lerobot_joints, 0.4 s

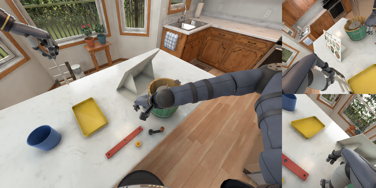R joints 93 35 -111 124 46 -50 63, 437 -19 173, 1 0 -100, 72 70 0, 51, tips 15 14 124, 24 79 125, 6 80 125, -10 40 66, -22 39 60. L joints 97 57 -67 64 106 -90 -41, 595 391 427, 0 0 -100, -60 80 0, 1, tips 16 -37 124, 24 -51 126, 7 -56 125, -10 -43 56, -22 -42 51. Torso joints 875. Base. Head -2 48. Camera 129 -3 664, 67 -2 -74, -4 -100 0
{"right_j1.pos": 93.3, "right_j2.pos": 34.7, "right_j3.pos": -111.3, "right_j4.pos": 124.0, "right_j5.pos": 46.4, "right_j6.pos": -50.4, "right_j7.pos": 63.4, "right_grip.pos": 53, "right_thumb_x.pos": 15.0, "right_thumb_y.pos": 13.5, "right_thumb_z.pos": 124.4, "right_index_x.pos": 23.9, "right_index_y.pos": 79.4, "right_index_z.pos": 125.4, "right_middle_x.pos": 6.2, "right_middle_y.pos": 80.0, "right_middle_z.pos": 125.2, "right_ring_x.pos": -9.9, "right_ring_y.pos": 40.3, "right_ring_z.pos": 65.8, "right_little_x.pos": -21.5, "right_little_y.pos": 39.2, "right_little_z.pos": 59.6, "left_j1.pos": 96.8, "left_j2.pos": 56.6, "left_j3.pos": -67.4, "left_j4.pos": 63.7, "left_j5.pos": 106.5, "left_j6.pos": -89.8, "left_j7.pos": -41.0, "left_grip.pos": 1, "left_thumb_x.pos": 16.1, "left_thumb_y.pos": -37.4, "left_thumb_z.pos": 123.9, "left_index_x.pos": 24.3, "left_index_y.pos": -50.7, "left_index_z.pos": 125.7, "left_middle_x.pos": 6.8, "left_middle_y.pos": -55.9, "left_middle_z.pos": 125.3, "left_ring_x.pos": -10.3, "left_ring_y.pos": -42.9, "left_ring_z.pos": 56.0, "left_little_x.pos": -22.1, "left_little_y.pos": -42.0, "left_little_z.pos": 50.5, "t1.pos": 874.5, "forward.pos": 0.0, "left.pos": 0.0, "turn_left.pos": 0.0, "pan.pos": -2.1, "tilt.pos": 48.0}

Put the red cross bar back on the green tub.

{"right_j1.pos": 80.2, "right_j2.pos": 23.1, "right_j3.pos": -112.0, "right_j4.pos": 122.7, "right_j5.pos": 29.4, "right_j6.pos": -61.7, "right_j7.pos": 79.3, "right_grip.pos": 53, "right_thumb_x.pos": 15.1, "right_thumb_y.pos": 14.0, "right_thumb_z.pos": 124.4, "right_index_x.pos": 23.9, "right_index_y.pos": 79.1, "right_index_z.pos": 125.4, "right_middle_x.pos": 6.1, "right_middle_y.pos": 80.3, "right_middle_z.pos": 125.1, "right_ring_x.pos": -9.9, "right_ring_y.pos": 40.4, "right_ring_z.pos": 65.7, "right_little_x.pos": -21.0, "right_little_y.pos": 39.1, "right_little_z.pos": 59.2, "left_j1.pos": 96.7, "left_j2.pos": 56.7, "left_j3.pos": -67.4, "left_j4.pos": 63.8, "left_j5.pos": 106.5, "left_j6.pos": -89.8, "left_j7.pos": -40.9, "left_grip.pos": 0, "left_thumb_x.pos": 16.0, "left_thumb_y.pos": -52.2, "left_thumb_z.pos": 118.1, "left_index_x.pos": 23.1, "left_index_y.pos": -47.4, "left_index_z.pos": 124.6, "left_middle_x.pos": 5.6, "left_middle_y.pos": -44.1, "left_middle_z.pos": 118.7, "left_ring_x.pos": -10.7, "left_ring_y.pos": -42.4, "left_ring_z.pos": 55.8, "left_little_x.pos": -21.7, "left_little_y.pos": -42.1, "left_little_z.pos": 50.4, "t1.pos": 875.0, "forward.pos": 0.0, "left.pos": 0.0, "turn_left.pos": 0.0, "pan.pos": -2.1, "tilt.pos": 48.0}
